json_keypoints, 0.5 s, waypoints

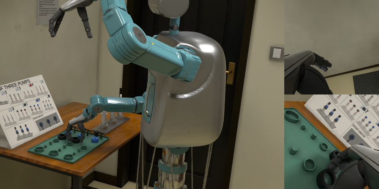R 433 -309 23, 0 0 -100, 87 -50 0, 48, tips 15 15 125, 22 78 126, 4 78 125. L 433 224 605, 0 0 -100, -100 0 0, 96, tips 15 12 123, 21 -106 124, 4 -106 125. Base. Camera 357 1535 761, -13 -96 -26, -99 11 7
{"right": {"points": [432.4, -309.0, 143.2, 402.9, -292.0, 23.2, 462.1, -325.9, 23.3], "thumb": [14.7, 15.0, 124.6], "index": [21.6, 78.2, 125.7], "middle": [3.8, 78.1, 125.4]}, "left": {"points": [433.5, 224.1, 725.0, 375.2, 224.0, 605.1, 491.2, 224.0, 604.8], "thumb": [15.2, 12.0, 123.1], "index": [21.2, -105.7, 124.2], "middle": [4.1, -106.2, 125.3]}, "base": [0.0, 0.0, 0.000]}

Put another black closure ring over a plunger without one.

{"right": {"points": [432.2, -309.1, 142.9, 408.8, -295.4, 22.8, 456.5, -322.8, 23.0], "thumb": [14.7, 21.0, 124.6], "index": [21.5, 71.0, 125.7], "middle": [3.8, 70.8, 125.4]}, "left": {"points": [433.6, 223.8, 725.0, 375.3, 223.7, 605.2, 491.3, 223.7, 604.9]}, "base": [-0.1, -0.1, 0.000]}
